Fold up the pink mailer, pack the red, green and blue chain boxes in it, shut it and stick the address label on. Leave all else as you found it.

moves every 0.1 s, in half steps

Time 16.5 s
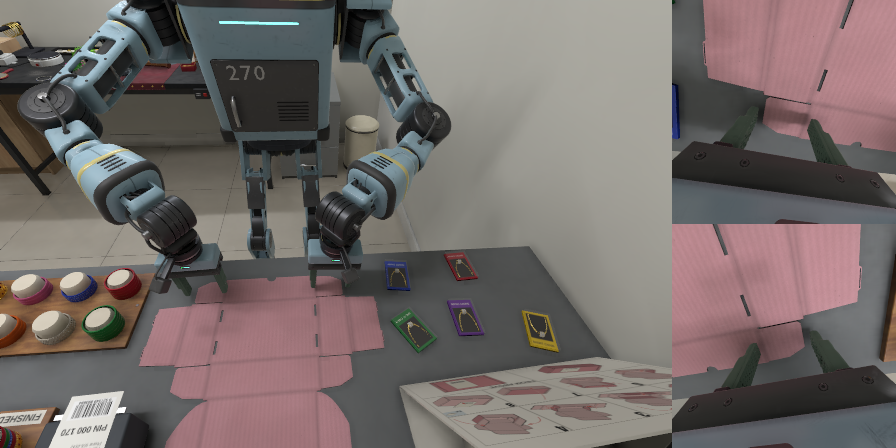C544 R433646344506600501401506491070e370566386 L502648351494600500401494490070e551577411

R502524500 L500524500
hold
hold
R512508499 L486510498
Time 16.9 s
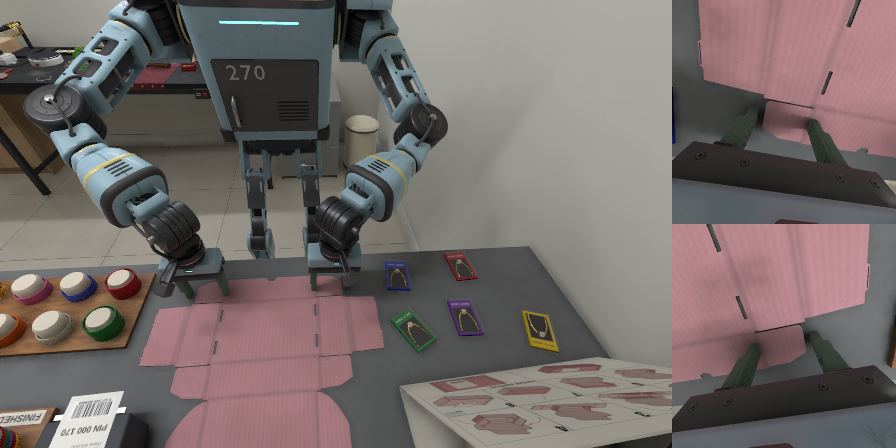C544 R433649344505600501401505491070e371566386 L502649351495600500401495490070e550578411

R524504501 L476504497
R526488501 L474488497
R516470500 L480470498
R516458500 L484456498
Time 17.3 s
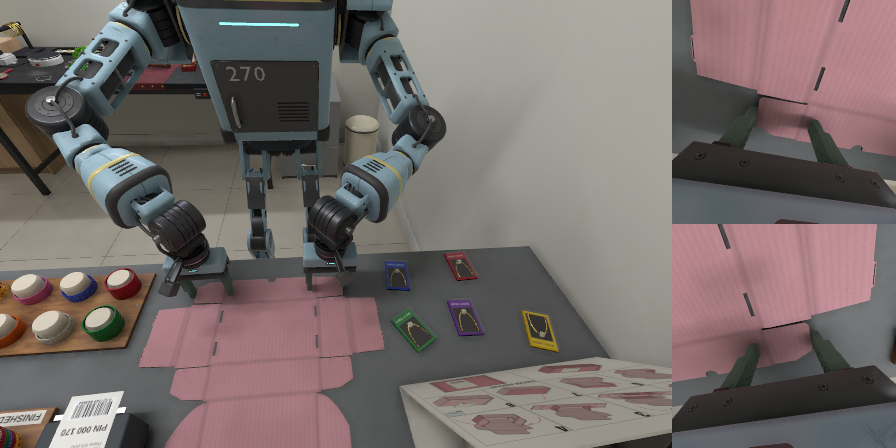C544 R436646343504600501401505491072e373565385 L499647350496600500401496490072e549578409

R514462504499500494479 L486462500497500506479
R490486503501500488500 L510486503499500512500
R470512501502498480500 L528510505498502520500
R478534502503498476500 L522534504497500524500
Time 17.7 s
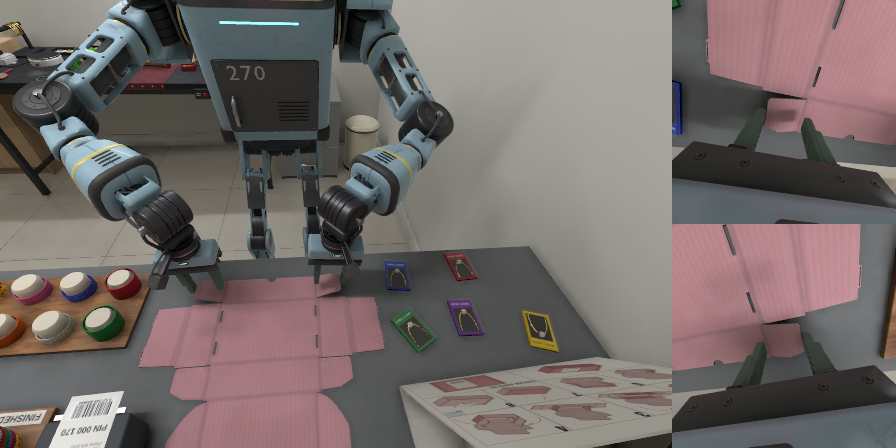C544 R433643344511599501401511490051e367565387 L502644351489599499401489490051e554577412

R490534497502500480500 L510536499498500520500
R508520501502500486500 L492520499498500514500
R518498502501500492500 L482496498499500508500
R524478503501500494500e503488494 L478478498499500506500
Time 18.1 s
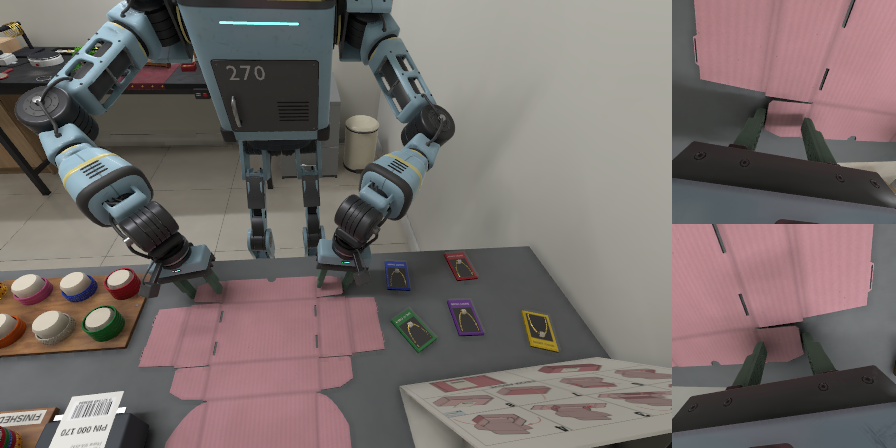C544 R433647344522598502403522491052e364568389 L502648351479598498403479490052e555580415

R526460501501500494500 L474460497499500506500
R538452504499500492500 L462452498499500508500
R549462507501500492494 L452462499499502508495
R554474506501500492500 L448474494499502508500
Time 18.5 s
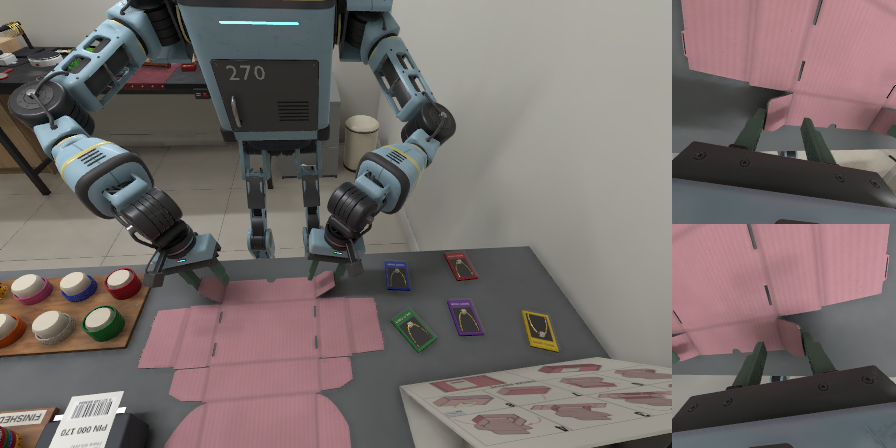C544 R439639344525597502404525491048e365565387 L496639350475597497404475490048e555578413

R552482504501500490490 L447482492499500510489e479496486
R552500504502500486500 L446498494500500514500
R552514504502500482492 L448514496500500518493
R548534505502500482500 L454534497498500520500
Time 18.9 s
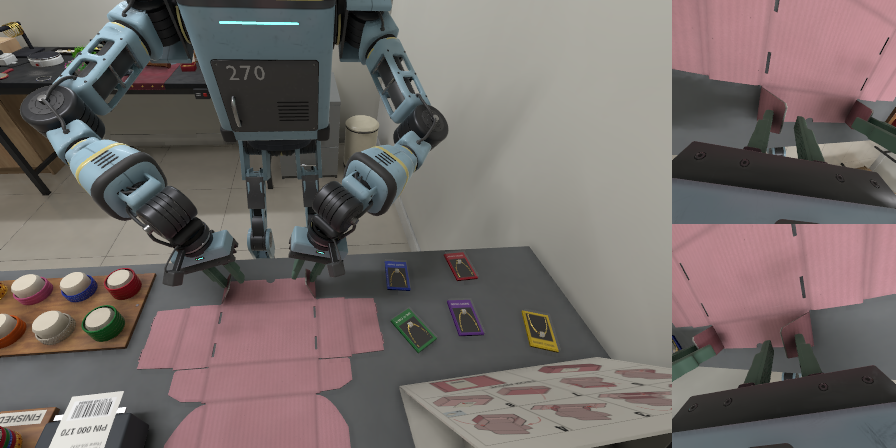C544 R451638345534594503407535491030e370567387 L484639349466594497406466490030e550579411

R540544504500500482500 L460544496496500518500
R522532502 L476532497499500510500
R504506500500500500500 L494506499500500502500
R484474496498500518500e504466484 L516474502502500482500
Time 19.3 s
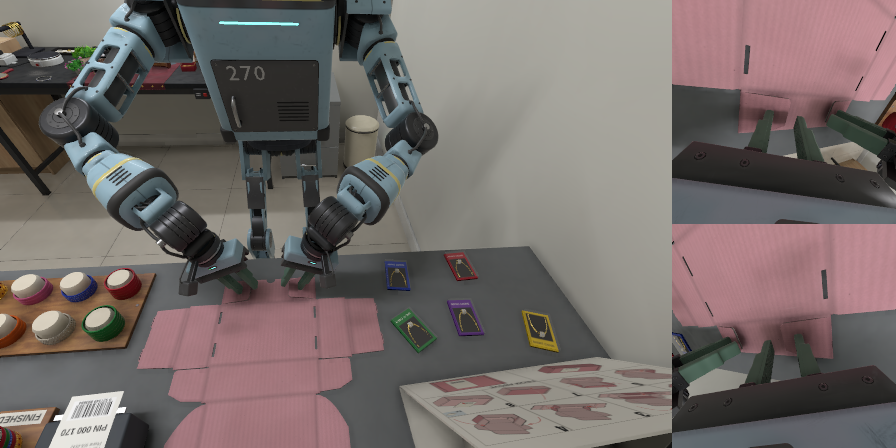C544 R456644346541591504409541492030e373572388 L479644348459591496409459491030e546583412

R466458496496500536503e507446475 L536458504504500464503
R456470495496500540500e513452477 L544472503502500460500
R454498497498500538500 L546500505504500462500
R454510495498500536500 L544510505504500464500
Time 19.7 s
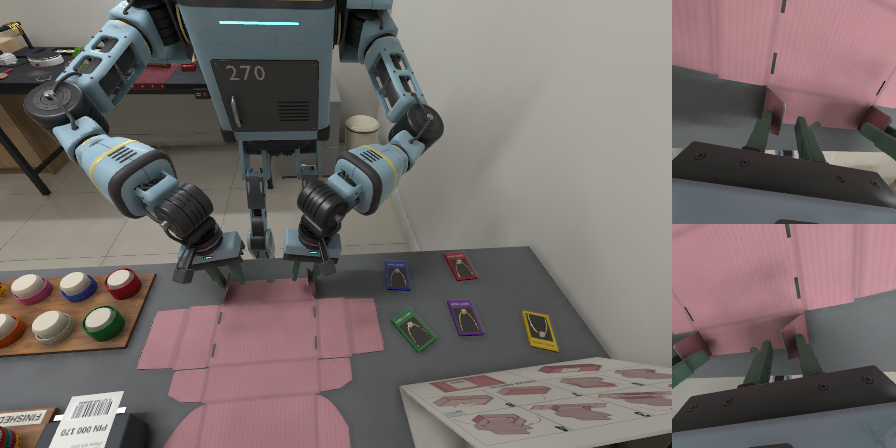C544 R448639345516599501402516490033e375563384 L487639349484599498402484490033e546577408

R458508495498500532467 L542508503504500466467
R472506497498500520500 L526506503502498478500
R490502499499500508500 L510502501
hold
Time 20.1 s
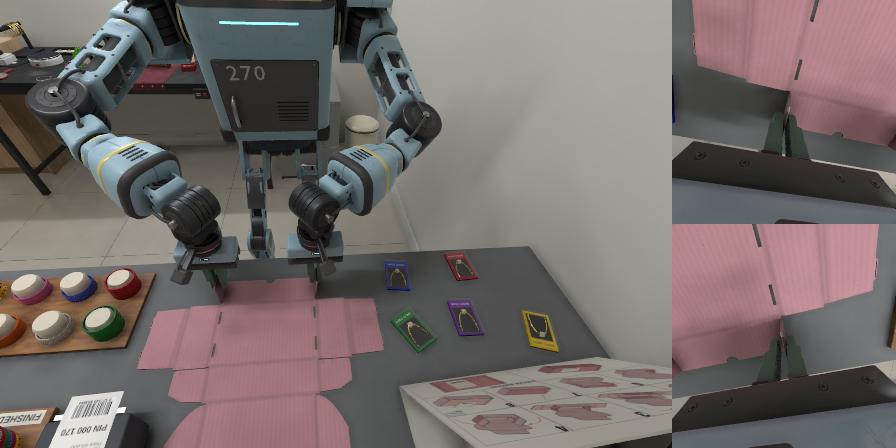C544 R442640344500600500400500490004e378562383 L493640350500600500401500489003e544575406

hold
L502500500
hold
hold
R496500540 L498500540
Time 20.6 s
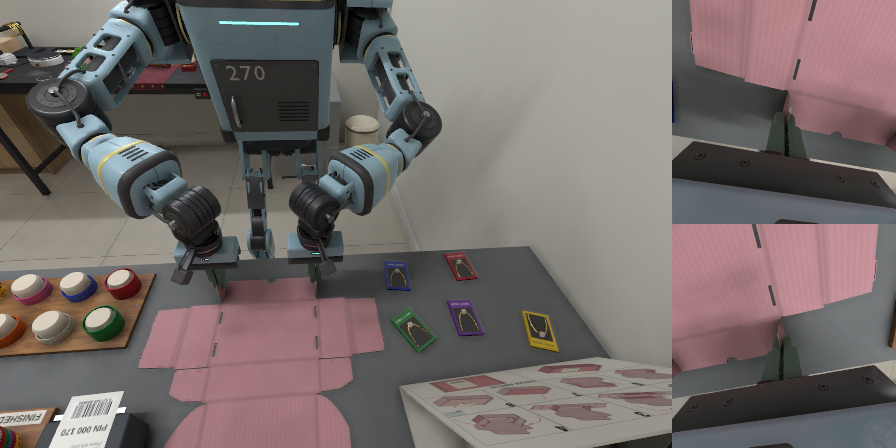C544 R442640344501600500400501490002e378562383 L493640350500600500401500489002e545575406

R491500582 L493500580e543510527
R489502601 L491502600e547514531
R489502599 L489500599e541516531
R489502597e465502510 L489502597e535518532
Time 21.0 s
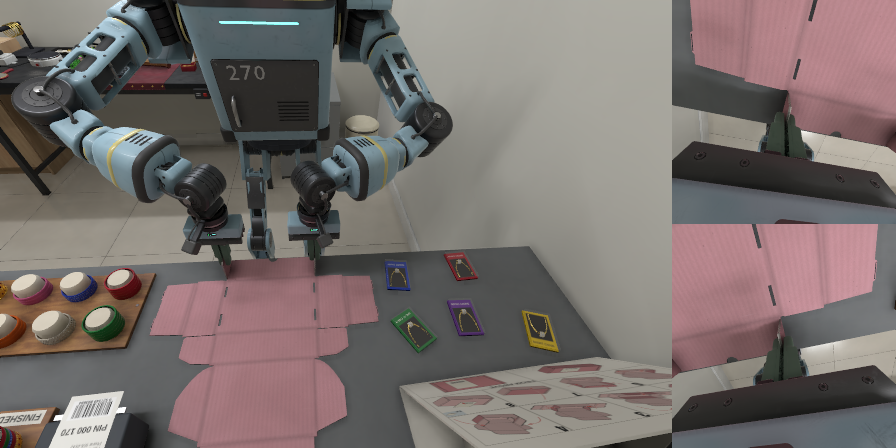C544 R440640363500600499400500491002e368562386 L491640369500600500401500489002e554578413

R490502595e471502511 L490500595e531516532
R489502597502498500500e475506511 L489502597e527516531
R492502594 L492502594e521516526
R496502558 L496500558
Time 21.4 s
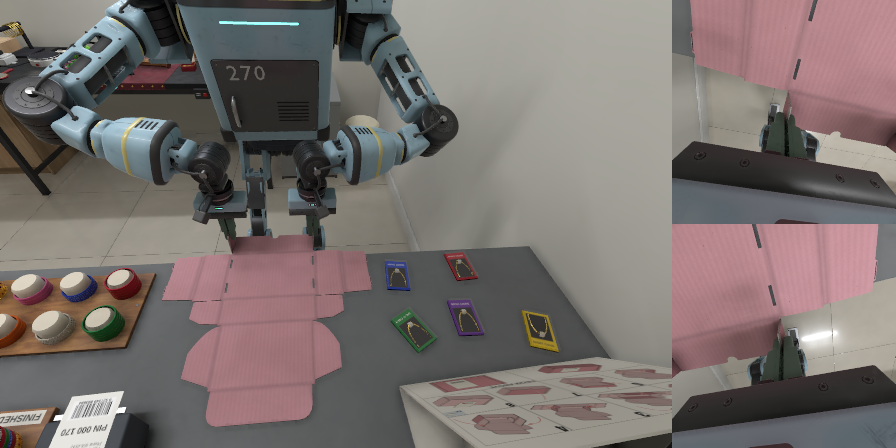C544 R438640383501600499400500491002e362563388 L489640389500600499401500490002e560581419

R498502520502498500540 L498500520502498500540
R498502500502498500540 L498500502502498500540
R500502500502498500540 L498500500500500500534
R500498500502500500528
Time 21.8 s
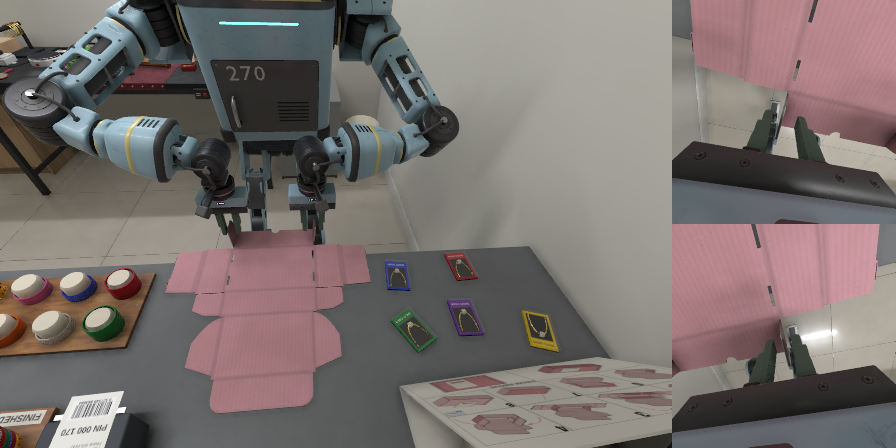C544 R437640385501600500401500490023e362564388 L488640391500600500401500489032e560582419

L500500500500500500500
R500500498
R500496498498498500500 L498496496500500500526
R490466497492496501500 L496472479
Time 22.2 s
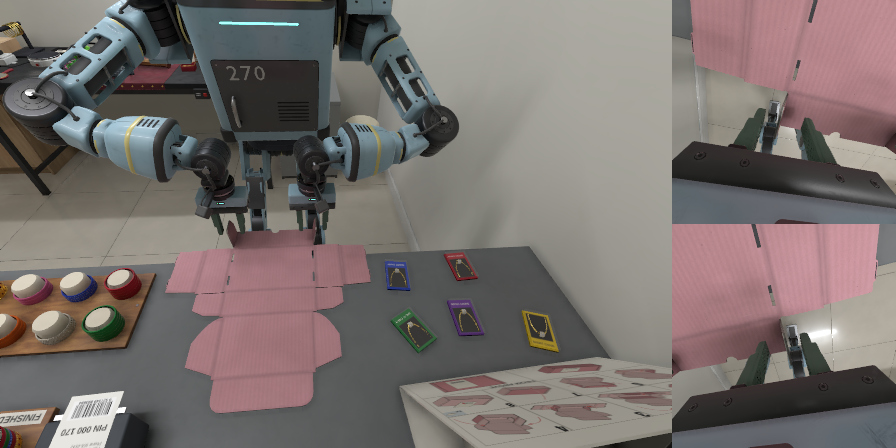C544 R437639385500600500401500490044e362564388 L488640391500600500401500489058e560582419

R477438493484494500500 L490450459500502500500
R452444495468490500500 L475460439
R430466500454484501460e433472527 L462488427
R425492502447480502460e436482531 L461514431
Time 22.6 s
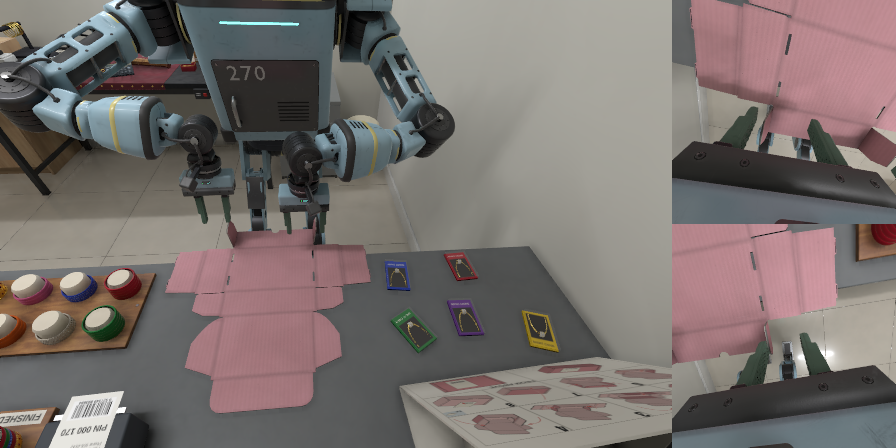C544 R428629384501597477402496482039e351557391 L484633379500600500401500490070e553578412

R432508501447480502461e444500538 L468530442
R444522500447480504500e455524539 L477544455
R456536497447482506500e474544535 L483554468
R464550494445482508500e493556529 L490560481
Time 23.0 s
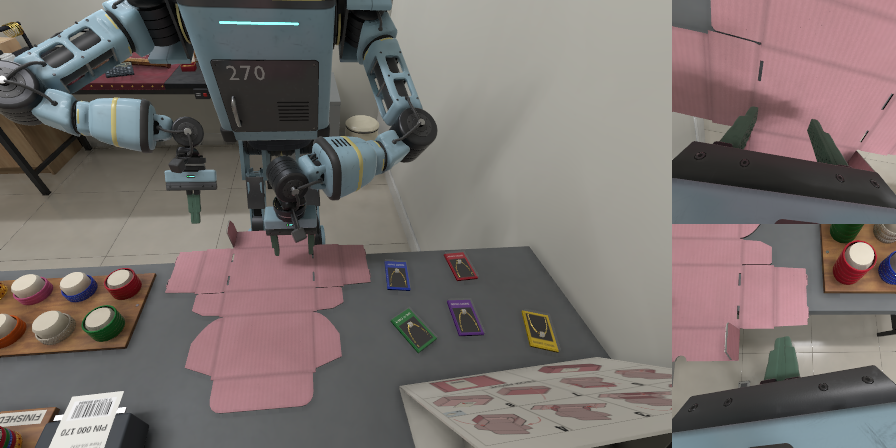C544 R415634384504581442405484472000e342561399 L478642369500600500401500490070e543580409

R471564489443482510500 L495552489
R479574486443482510500e514584536 L498542496
R489572475453486509500e511582543 L500526498
R496562461467490506500e506562539
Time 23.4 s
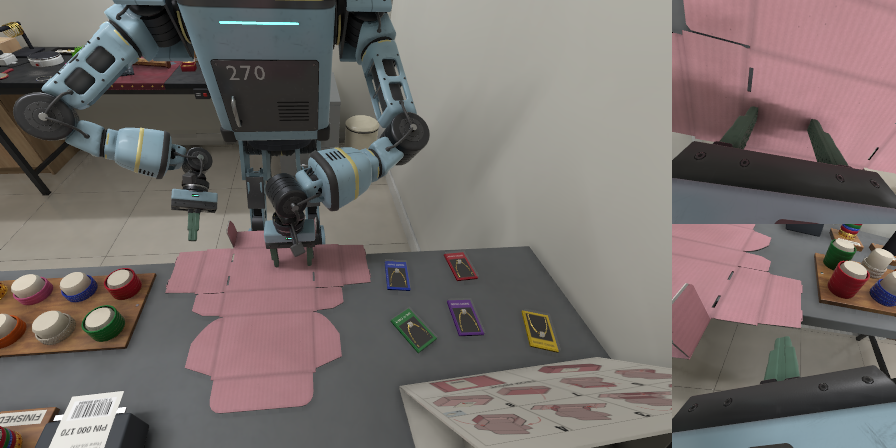C544 R410648381507553416410466471000e344577407 L477649367500600500401500490070e541583410

R500552444484494502500e510536519
R503544436e516514498
R501508452500500500500
R494466477
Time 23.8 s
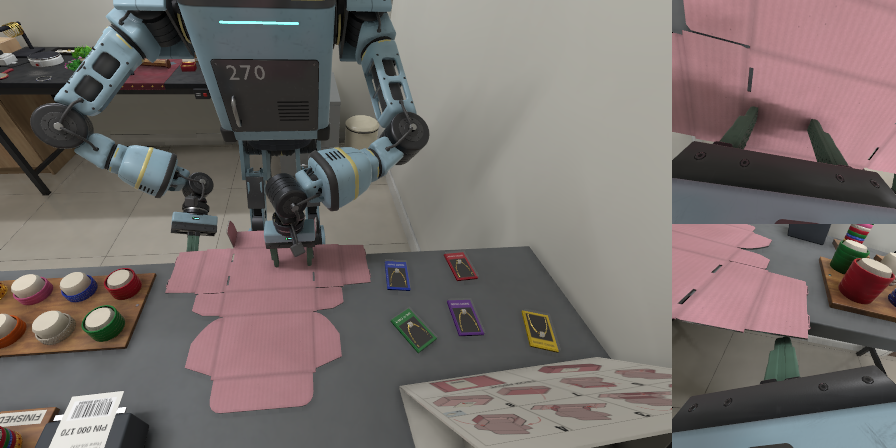C544 R410656370509547412411463472000e346581408 L477649367500600500401500490070e540583410

R503434494
R520414498e485466486
R544412499506502499500e505470472
R563420497514504498500e524478464 L500516500
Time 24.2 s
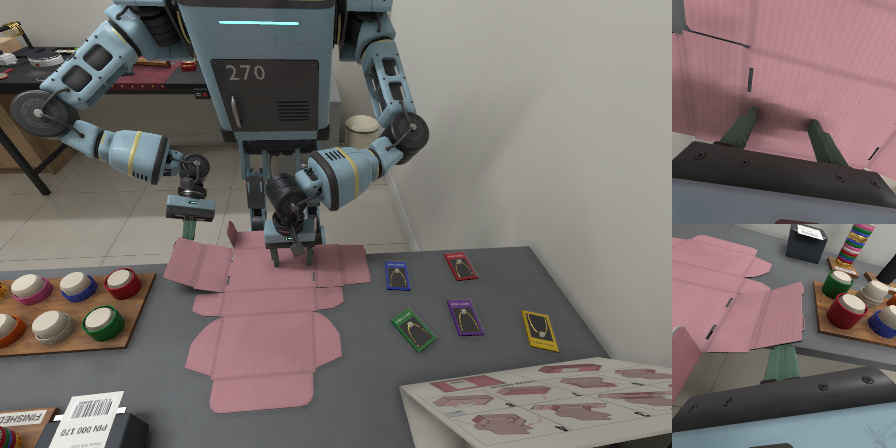C544 R414640370508549413411464472000e343574405 L477649367500600500401500489070e541583410

R581436497527506493500e543486458
R593450498539510490500e560488450
R601462499545512491500e576492446
R604470501545512491500e584494449
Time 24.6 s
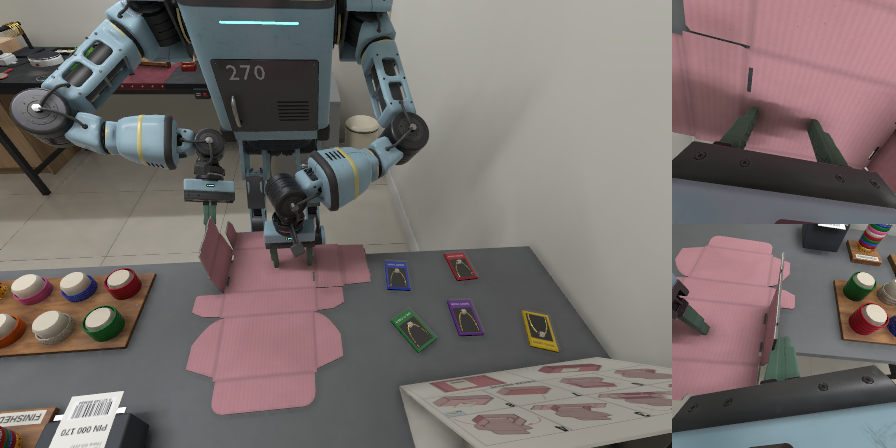C544 R429629371507566425408475470000e354572396 L477649367500600500401500489070e540583410

R574480502533508494500
R534488500
hold
hold
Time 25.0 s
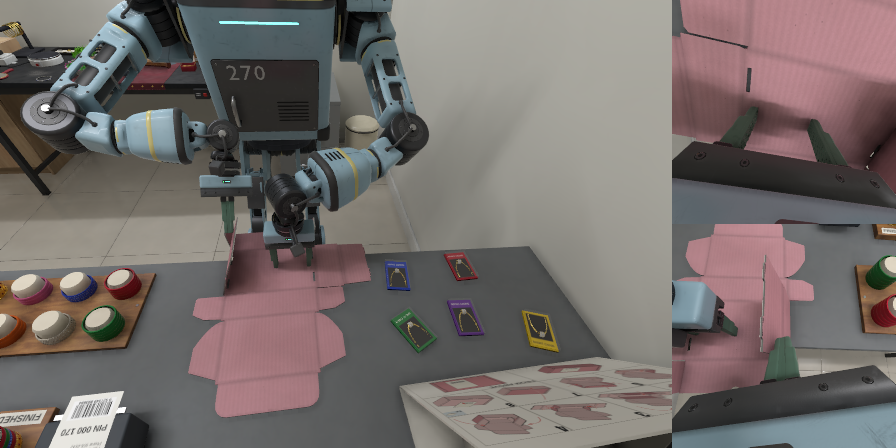C544 R441626372506579439406484470000e362571391 L477649367500600500401500489070e540583409

R455488505512502497500
R416470513526506497500
R434442531537510496500e430444514
R483426542541514496524e483450488 L504510504
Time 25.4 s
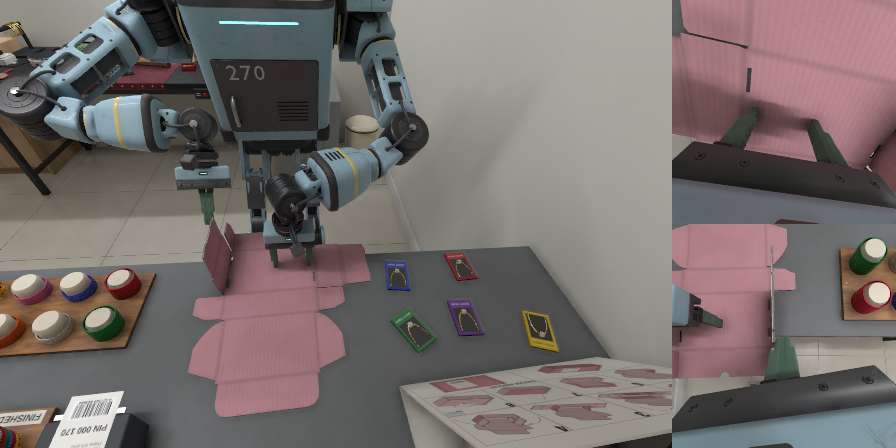C544 R430619375506588452405490471000e349564395 L477649367500600499401500489070e540583410

R533462514538516498500e535478472 L506478505500502500500
R563512477534518500500e568508465 L511442509498500500460
R573540460528518499500e580520469 L520420516490502499460
R571550460526514499540 L535428532484506496460
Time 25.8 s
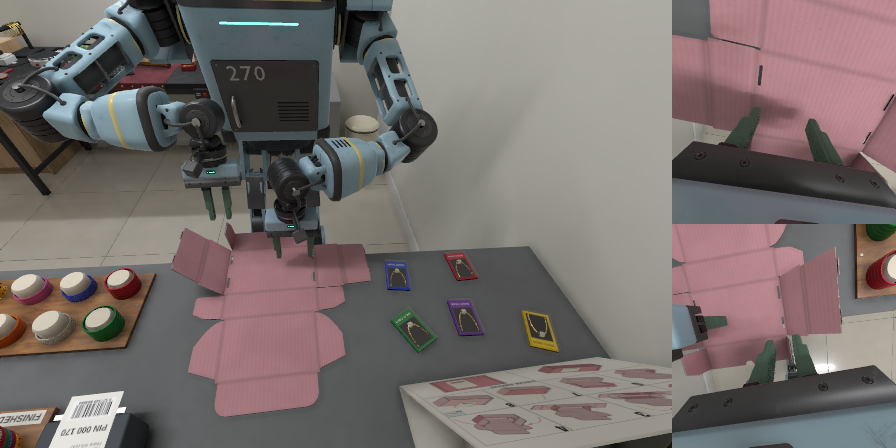C544 R438617374503596473402497481024e361563389 L479641368500600498401500489064e546579409

R558558462524510501540 L547440545478508496460
R548568465522508500532 L556454554474510495460
R533578471518506500500 L562470557471512493472e580482543
R523586474516502500500 L564482555467514490500e577484551
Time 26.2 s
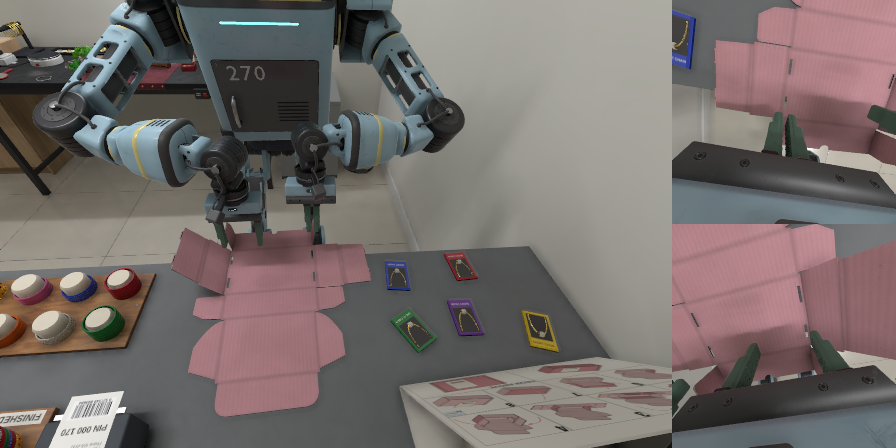C544 R451632366501600492401500488070e374570387 L491628380504597477400503497000e562575417

R514582479512500501500 L569498552463514490500e574492562
R510570485508500501500 L571514550459516487500e570498574
R505554492504500500500 L567526546457516485500e562506579
R502538496 L562532537453514485500e550508578
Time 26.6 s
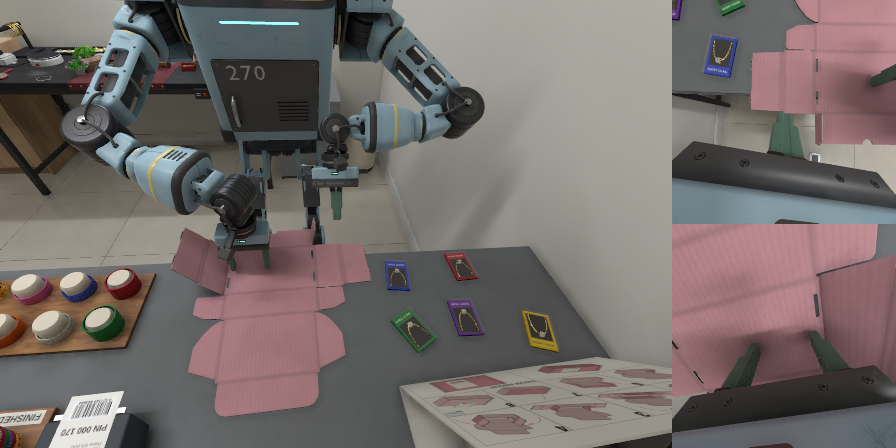C544 R453647363500600500401500489070e381576388 L506630390508585449401513506000e577575432

R500522502500500500500 L551548526454514483500e529514562
L539560512452514481500e511528547
R498518502 L528570497454514481500e492542533
L520574486458512481500e478548520
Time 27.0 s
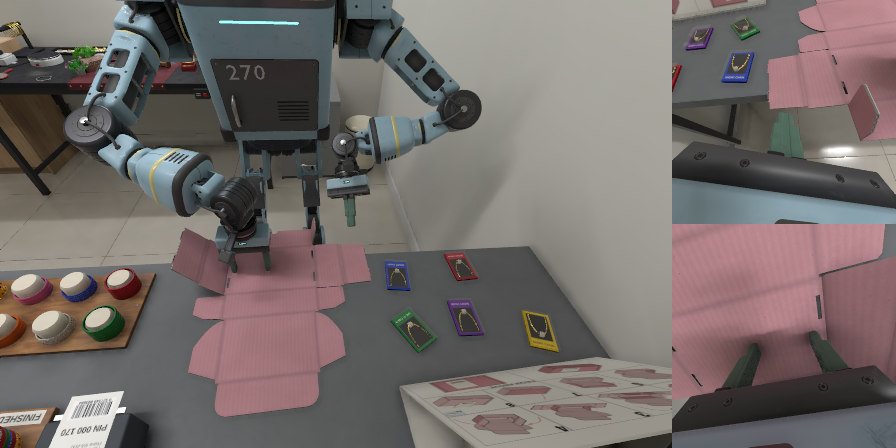C544 R454648363501600500401501488069e382576389 L515643394511562422405529509000e581580443

L511566471467508486500e472540503
L509552457479506492500e475526491
L508544447e480514484
L508538443e482508480
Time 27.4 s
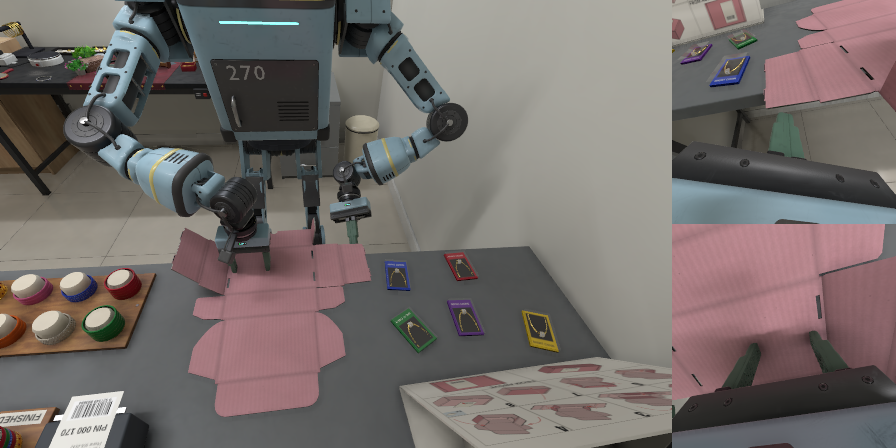C544 R454648363501600500401501488069e382576389 L517655387511547412407537509000e575586442

L511504457e498492486
L512466481e517478496
L499432494e523470496
L481414494e515472490
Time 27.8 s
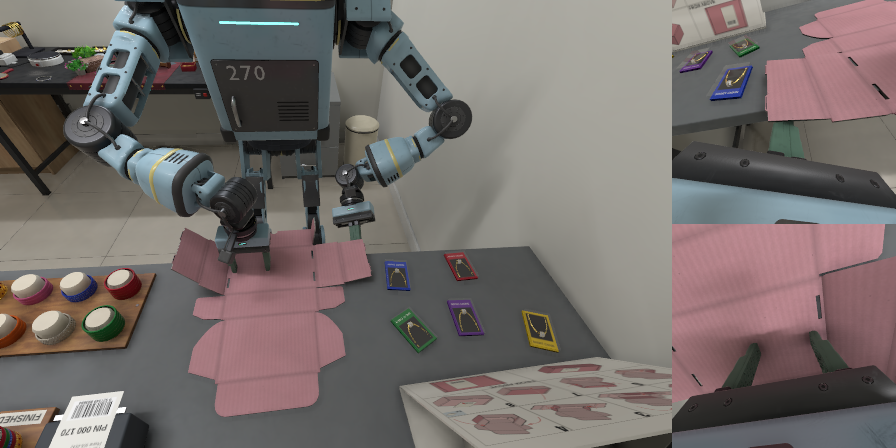C544 R454648363501600500401501488069e382576389 L519650381511547413407537508000e577583440

L459412489506498503500e500480478
L439422487513496506500e484490462
L422436481525494513500e464496444
L410452480536492518500e447500432
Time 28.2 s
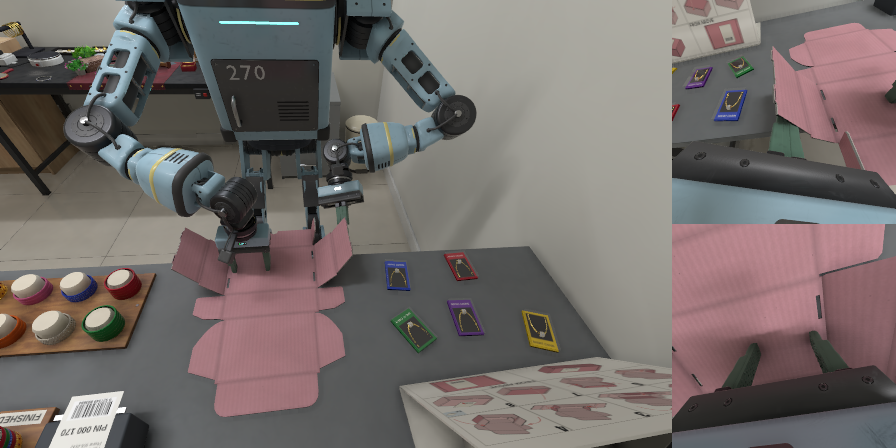C544 R454648363501600500401501489069e382576389 L507633379511556418406531509000e574580432

R498518502 L402462479544490519500e430504426
L399470481544488519500e420506427
L427480486531490513500e439502451
L467490492513496506500e470500479
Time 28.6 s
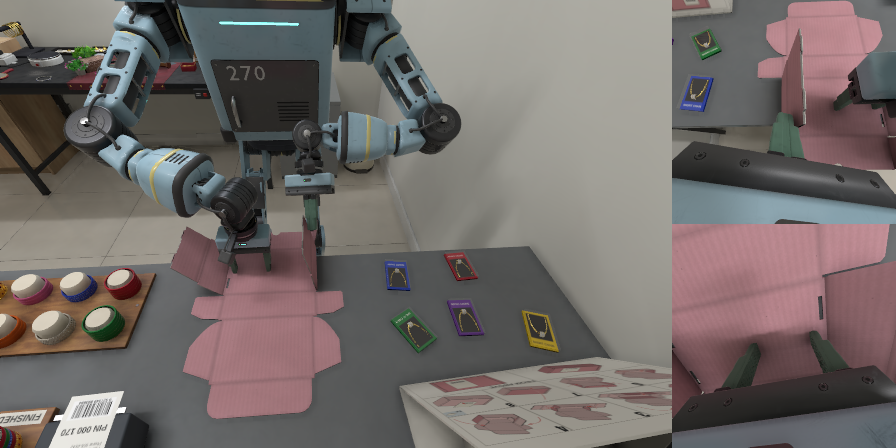C544 R454648362501600500401501490070e382576389 L488627376508578438402517509000e560581419

hold
hold
hold
hold
L498502498
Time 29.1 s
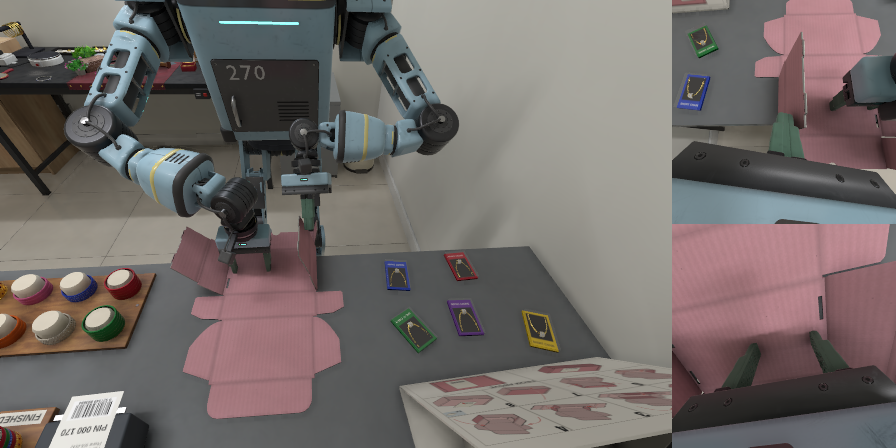C544 R454648362501600500401501490070e382576389 L487626376508579439402516509000e560580418

hold
hold
L543490513512500503500
L579472531523498509500
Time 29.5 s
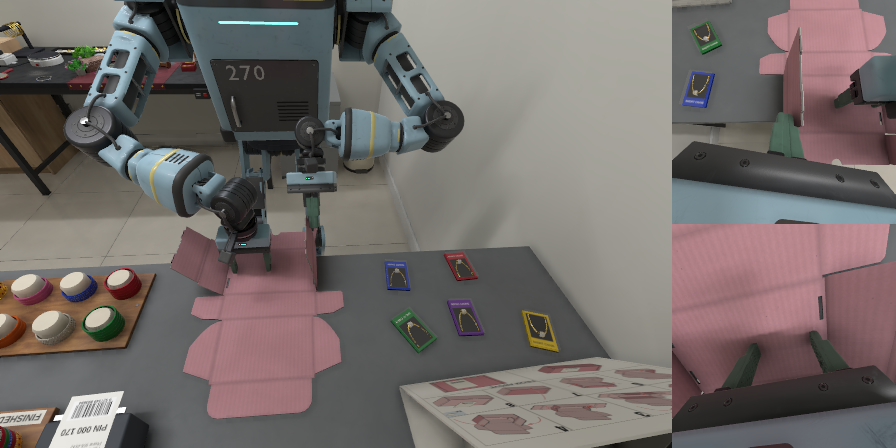C544 R454648362501600500401501489070e382576389 L493625378507582443401514509000e563579420

L559442547535492512500e562448519
R494512503 L513426544541488513510
R494482497502500502500 L493450489535488508500
R493448487502504500500 L496488429528488505500
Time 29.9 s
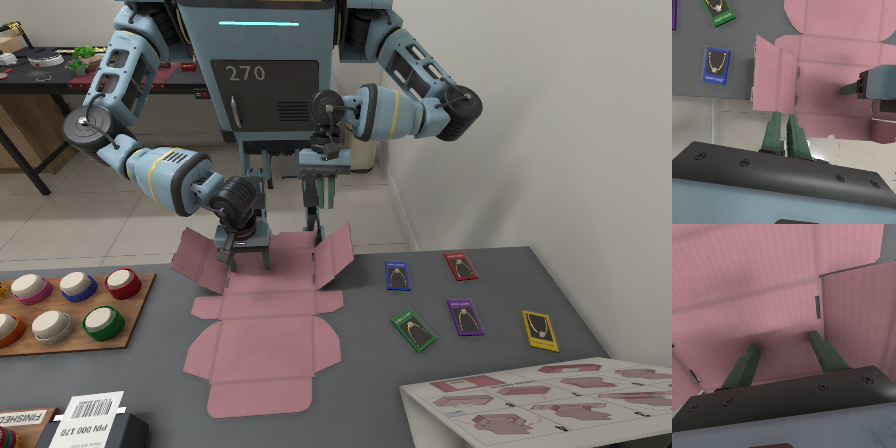C544 R453645362500600500401500490070e382576388 L497614380503594466400505504010e570571420

R496434461 L501508398524488505500
R492452441500502496500 L503512396522490504500
R484476424500502496500e505474489 L503514398520490504500
R475490413499500494500e509478489 L503518402520490504540
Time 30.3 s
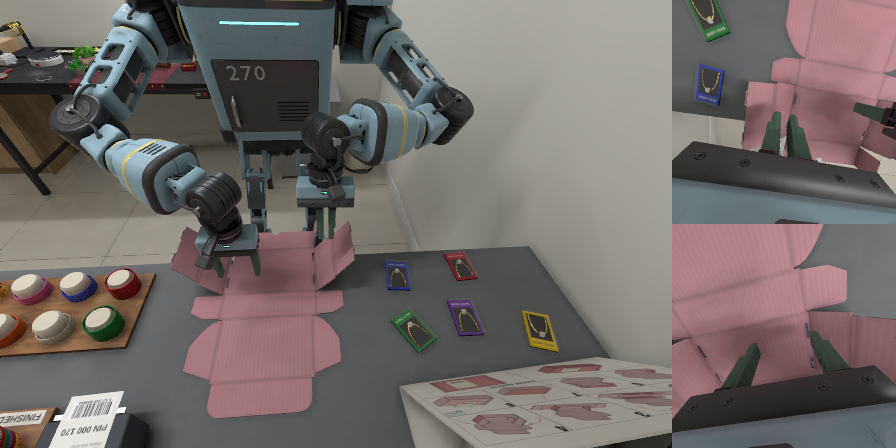C544 R451636348503600500400503492070e381570385 L498616358502598482400502496010e562569412

R462498421 L503528414518492504540
R448502438500500496500 L508538428515494506540
R428508458 L510554447513496507540
R420510475 L510566461511498507527
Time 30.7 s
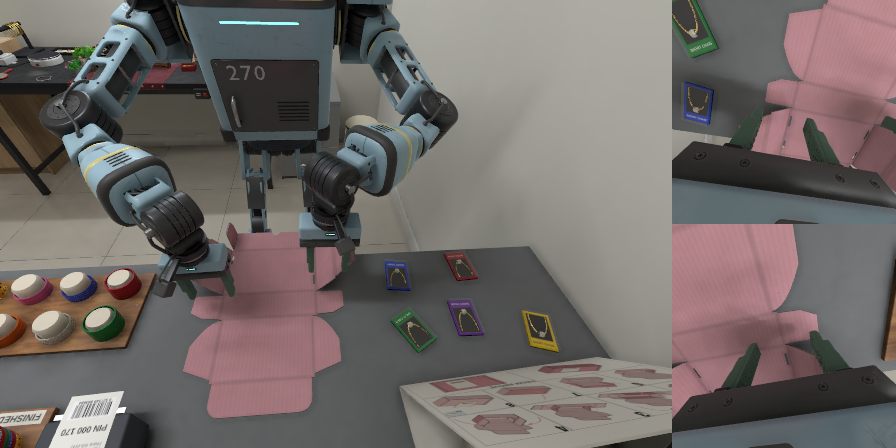C544 R438637336506600501401506492070e378568385 L500626344498600494400497492064e551569406

R447508490 L511580477511498507500e472520495
R482502498 L513582489509500507500e478522502
R500502502500500500500 L510556497
L504520498
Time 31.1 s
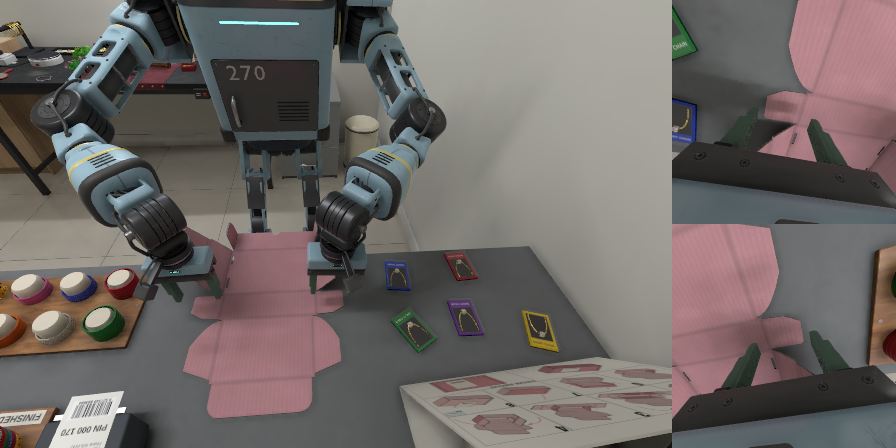C544 R434638335506600500401506492070e374568386 L502639341494600500401494491070e546573406

hold
hold
R500500500
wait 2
L502500502
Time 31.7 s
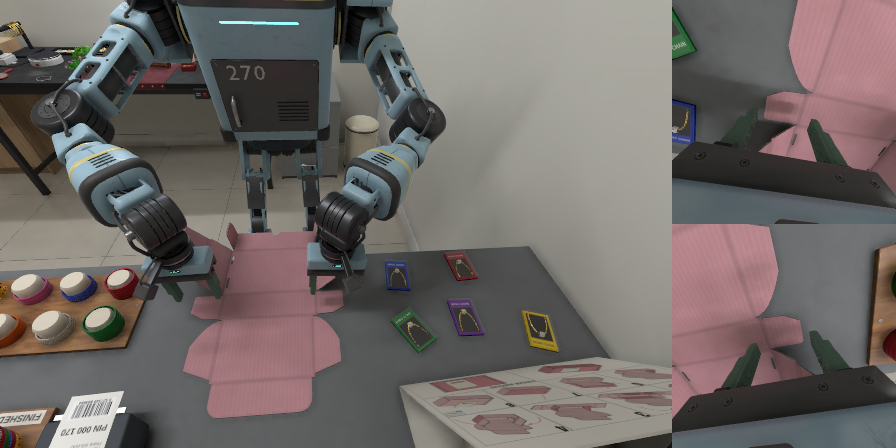C544 R434638335506600501401506492070e373568386 L502639341494600499401494491070e546573406

hold
hold
hold
R500530498 L500530498
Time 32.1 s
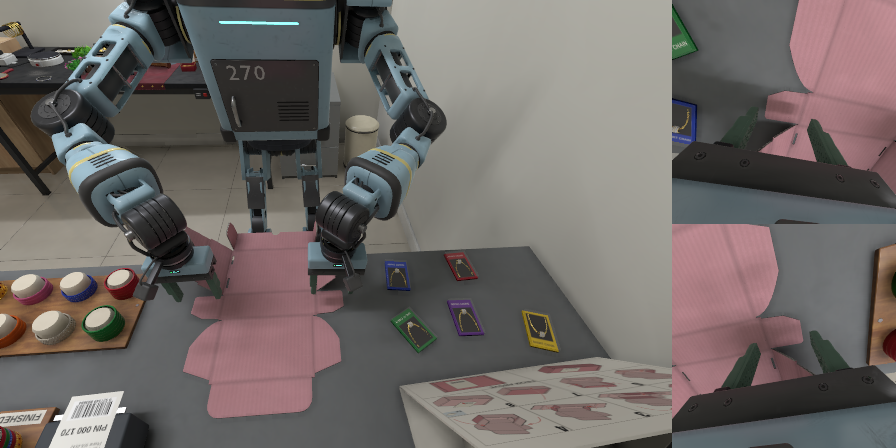C544 R434638335506600500401506492070e373568386 L502639341494600499401494491070e547573406

R500556498 L502556498
R502560500 L502558500
R502538498 L500538498
R514520502 L488520499
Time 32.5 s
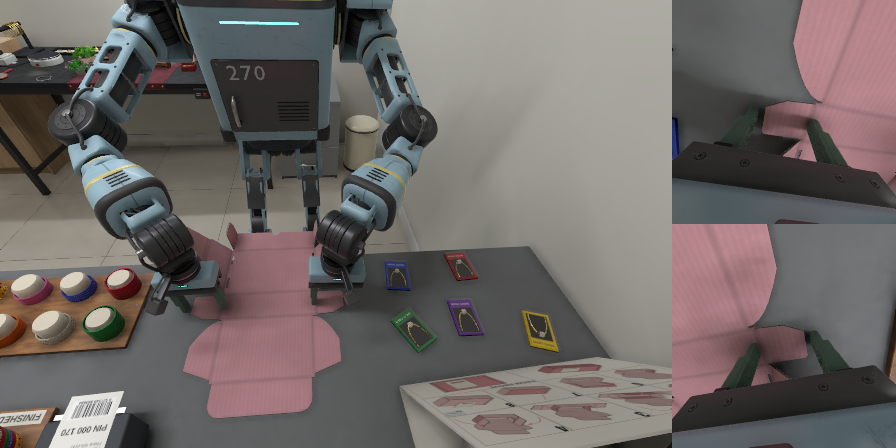C544 R434649335506600501401506492070e377573388 L502649341494600500401494491070e543577407

R520504500 L478504500500498500500
R520486500e507488493 L476490499
R512468499 L484472498
R514456502 L484458498
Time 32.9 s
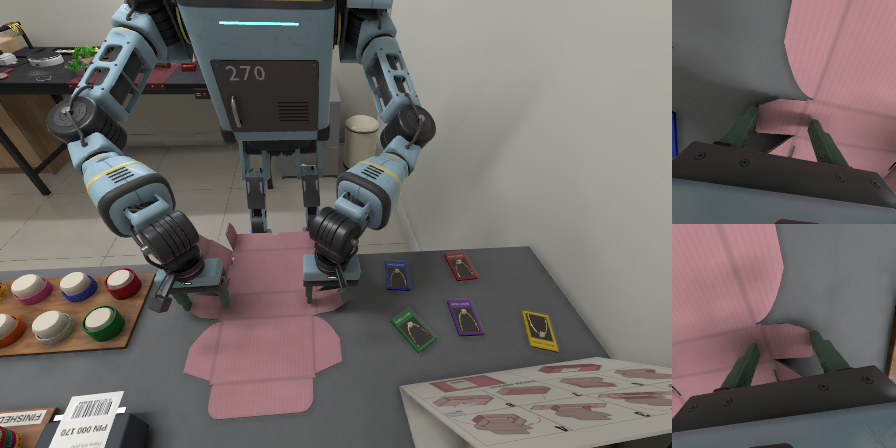C544 R437645335505600500400505492071e379571386 L500646341495600500401495490071e541576406

R514464504500500496479 L488462501500500504479
R488488501501500488500 L512486503499502512500
R466512500502500480500 L534512504498502520500
R474534501502500478500 L526534503498500522500e534516524
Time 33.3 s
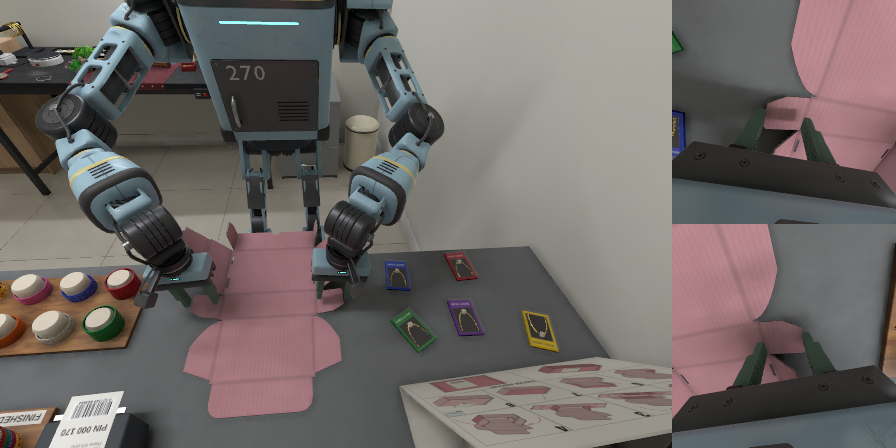C544 R434643335512599501401512492050e373571388 L503644342489599499401489491050e547576408

R490534497500500480500 L510534499498498520500e514514516
R508520499502500486500 L492522499498500514500e499512506
R518500502501500492500 L482500500499500508500
R524476501501500494500 L476478499499500506500
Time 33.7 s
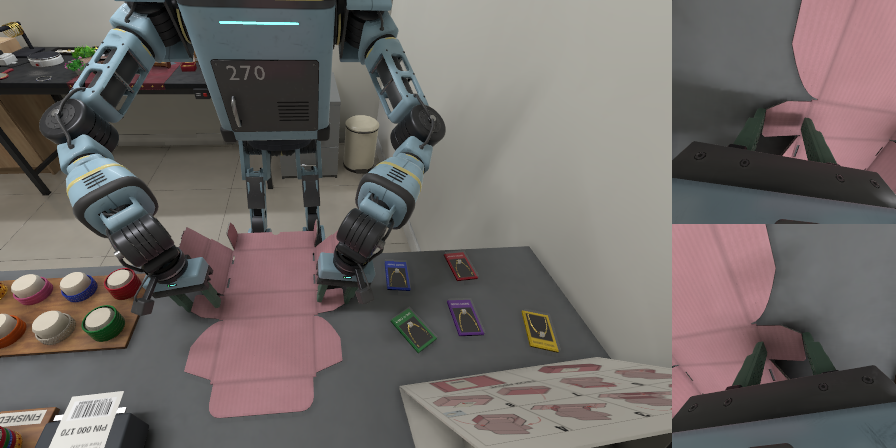C544 R434647335522597502403522492052e371574390 L503648342479598498403478490051e548578410

R524458503 L474460497499500506500
R536454504501500494500 L462454496499502508500
R546464505501500492495 L452462497499502508495
R552476506501500490500 L446474496499502508500
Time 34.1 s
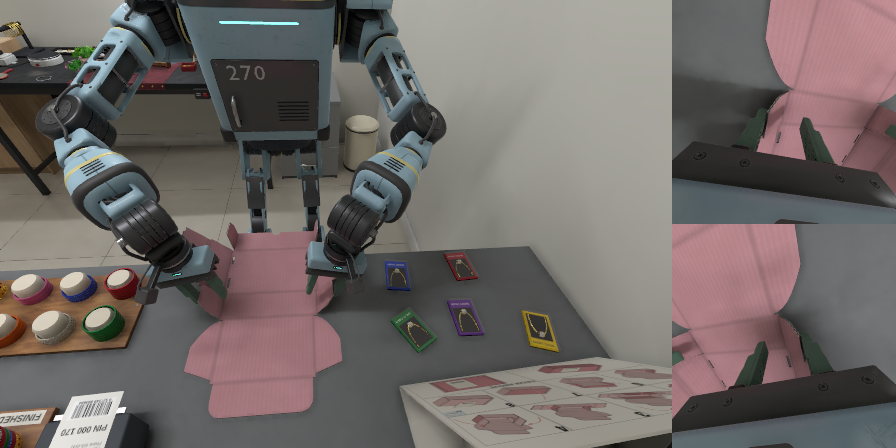C544 R441638336526597502404526493047e372571388 L495639341475597497404474491047e548576409

R554482504499500490490 L446482494501500510490
R554498504500500486500e523504496 L446496496500500514500
R554514504502500482493 L448512496498500518493
R546534503502500482500 L454534497498500520500
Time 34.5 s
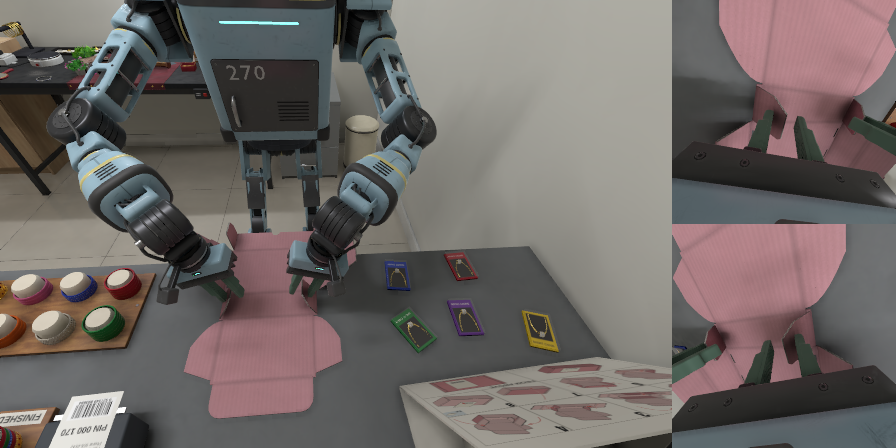C544 R452638336536593503407536493031e377573388 L484639340464593497407464491030e543578407

R540544502500500482500 L460544496498500518500
R522532500 L476532497499500510500
R504506498500500498500 L494506499500500500500
R484474498498500518500 L516476502500500482500
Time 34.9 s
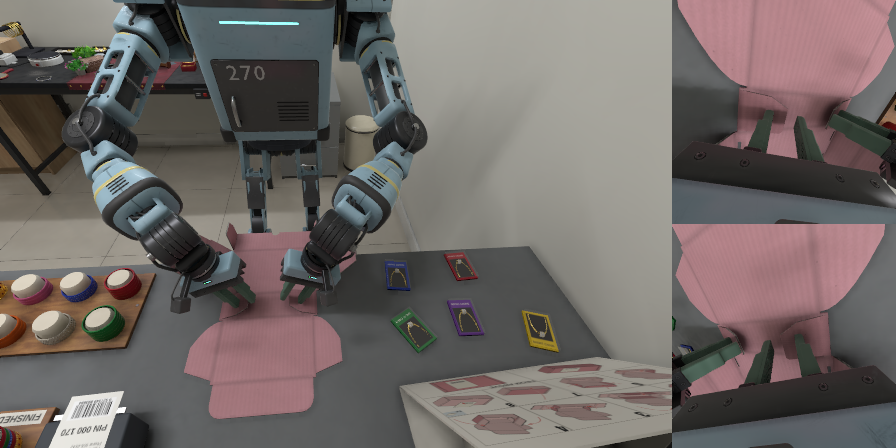C544 R456643337540592503409540493030e380577389 L480644339460592497409460492030e538581408

R464460498500500536500 L536460504506500464500
R446476496511498545500 L554476504519502458500
R434506495525496547500 L564508507533504459500
R442520494530498539500 L558522506536504466500
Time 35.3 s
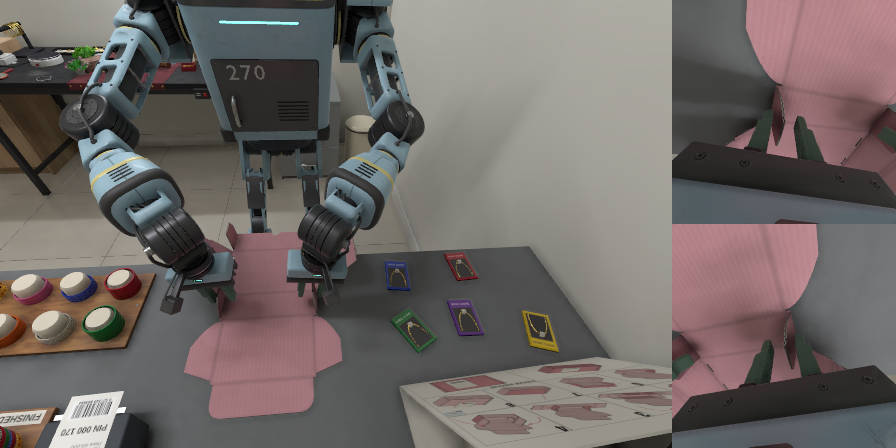C544 R444640336509599514401510493030e386569385 L492641341488598513401490490030e534574402

R470514497521498528500 L530516503525502475500
R492510501512498517470 L508510503514502485470
L500504502507502493500
hold
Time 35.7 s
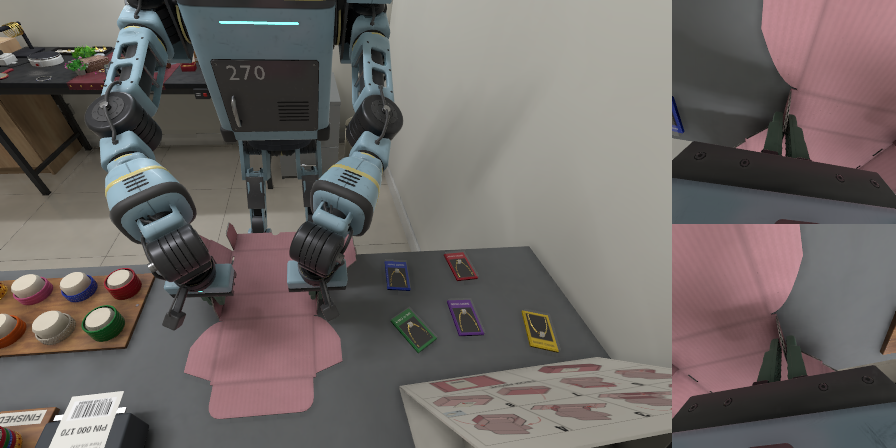C544 R442642336499597523400500493004e399567384 L494643341498597523400500491003e521570399

hold
hold
hold
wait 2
R497498494488500501500 L504500496488500497500
